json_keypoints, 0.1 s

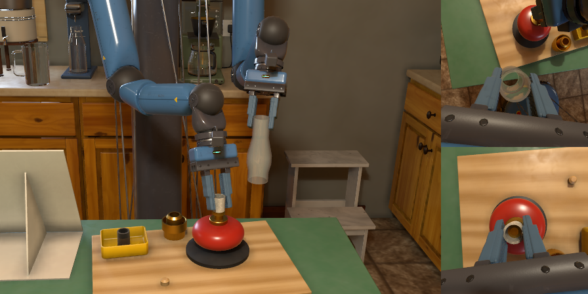R 588 -95 131, 43 -3 -90, -7 -100 0, 26. L 472 62 256, 36 -28 -89, -62 -79 0, 39. Base. Camera 1519 -536 643, -85 40 -35, 42 91 3
{"right": {"points": [536.2, -91.4, 238.9, 589.1, -72.3, 130.4, 586.0, -118.6, 130.6]}, "left": {"points": [429.5, 95.7, 363.2, 454.0, 38.7, 256.4, 490.4, 84.8, 256.2]}, "base": [0.0, 0.0, 0.000]}

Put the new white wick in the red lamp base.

{"right": {"points": [536.4, -91.4, 233.6, 589.1, -76.3, 125.1, 586.4, -114.6, 125.3]}, "left": {"points": [429.4, 95.6, 363.4, 456.8, 42.2, 256.6, 487.5, 81.2, 256.5]}, "base": [0.1, 0.0, 0.000]}
